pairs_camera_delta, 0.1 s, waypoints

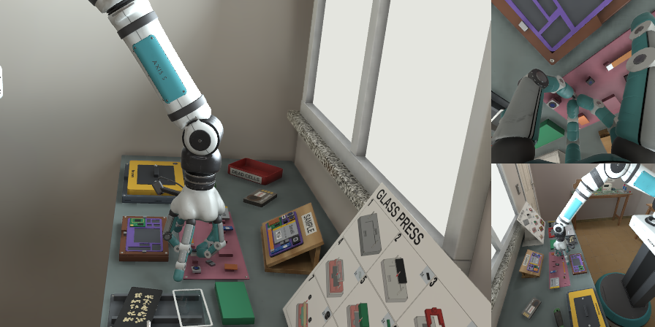R -103 182 1247, -9 94 32, 99 5 13, 11, tips 0 -13 133, 104 -34 136, 8 11 133, -8 11 133, -105 -34 136. Camera 615, 9 -94 -33

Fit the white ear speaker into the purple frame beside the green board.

position x=-17 y=-20 z=+18 rotation rx=+1.5 ry=-13.6 rz=-4.7 grip=-4 thumb thumb_x=+0 thumb_y=+2 thumb_z=-1 index index_x=+0 index_y=+0 index_z=+0 middle middle_x=-1 middle_y=-2 middle_z=-1 ring ring_x=+1 ring_y=-1 ring_z=-1 little little_x=-2 little_y=+0 little_z=-2
